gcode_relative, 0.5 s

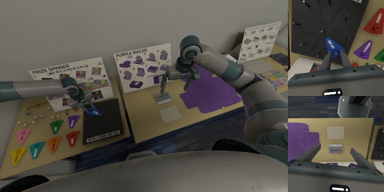R 462 -243 1019, 0 0 -100, 0 100 0, 128. L 523 296 835, 0 0 -100, -51 86 0, 33. Base. Camera 125 -12 1518, 55 -9 -83, -17 -99 0

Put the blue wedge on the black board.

T2 G91 G1 X-5.3 Y11.6 Z33.0 A0.0 B0.1 C1.0 S33.7
